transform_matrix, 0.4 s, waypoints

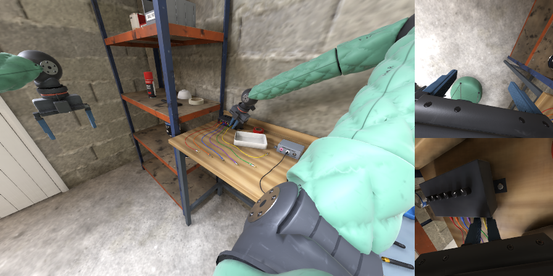R 491 -779 30, 42 -4 -91, -90 9 -42, 13. L 793 -120 158, 0 0 -100, 0 -100 0, 110. Camera 117 -76 390, 55 -67 -50, -77 -63 0
right matrix: -0.095 -0.901 0.423 0.491 -0.996 0.086 -0.039 -0.779 -0.001 -0.424 -0.905 0.030; gripper: 0.013
left matrix: 1.000 0.000 -0.003 0.793 0.000 -1.000 0.003 -0.120 -0.003 -0.003 -1.000 0.158; gripper: 0.110

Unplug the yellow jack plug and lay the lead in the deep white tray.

right matrix: -0.095 -0.905 0.416 0.493 -0.995 0.084 -0.043 -0.779 0.004 -0.418 -0.908 0.028; gripper: 0.000
left matrix: 1.000 0.000 -0.002 0.792 0.000 -1.000 0.003 -0.118 -0.002 -0.003 -1.000 0.159
